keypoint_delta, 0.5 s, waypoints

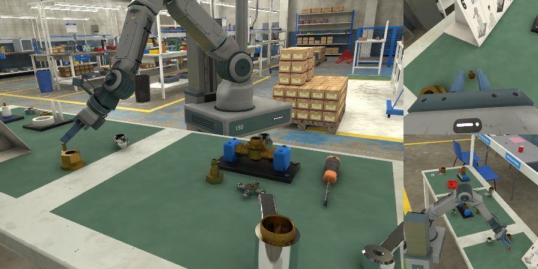R -408 272 828, -76 65 -8, -10 0 99, 30. Base. Camera 325, -1 32 95, 100 4 0

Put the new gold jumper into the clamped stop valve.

R489517499 B500500500
